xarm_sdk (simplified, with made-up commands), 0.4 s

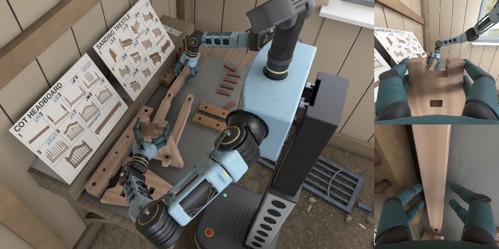R 518 -377 40, 21 21 -96, -98 1 -21, 51, tips 18 -34 131, 19 34 131, -19 34 131, -19 -34 131. L 407 112 253, 16 -99 5, -99 -16 0, 93, tips 18 53 132, 19 -56 133, -19 -61 132, -19 58 132. Base. Camera -4 701 1201, 26 -55 -80, -91 -42 0
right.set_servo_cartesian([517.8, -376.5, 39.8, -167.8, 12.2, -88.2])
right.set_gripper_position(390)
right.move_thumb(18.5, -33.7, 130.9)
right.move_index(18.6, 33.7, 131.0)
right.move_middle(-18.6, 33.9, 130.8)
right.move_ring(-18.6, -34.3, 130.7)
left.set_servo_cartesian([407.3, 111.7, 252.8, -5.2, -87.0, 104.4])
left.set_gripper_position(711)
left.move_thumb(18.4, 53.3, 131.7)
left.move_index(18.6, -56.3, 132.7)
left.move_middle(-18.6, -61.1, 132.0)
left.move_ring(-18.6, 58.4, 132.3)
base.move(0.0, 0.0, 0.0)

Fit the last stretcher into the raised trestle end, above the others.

right.set_servo_cartesian([518.7, -376.8, 37.8, -167.7, 12.0, -88.2])
right.set_gripper_position(319)
right.move_thumb(18.5, -28.7, 130.9)
right.move_index(18.6, 28.7, 131.1)
right.move_middle(-18.6, 28.9, 130.8)
right.move_ring(-18.6, -29.3, 130.7)
left.set_servo_cartesian([408.1, 111.8, 244.7, 1.8, -86.0, 97.3])
left.set_gripper_position(598)
left.move_thumb(18.5, 18.1, 130.6)
left.move_index(18.6, -0.3, 126.7)
left.move_middle(-18.6, -3.0, 130.0)
left.move_ring(-18.6, 1.2, 127.7)
